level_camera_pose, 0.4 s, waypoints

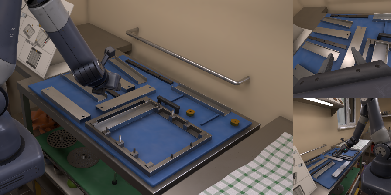R -93 600 1070, 19 62 76, 97 -1 -23, 56. Base. Camera 694, 3 51 86, 100 -5 0
R477650517519562576597499477056 B500500500

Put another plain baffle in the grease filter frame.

R463650534477562575595500530056
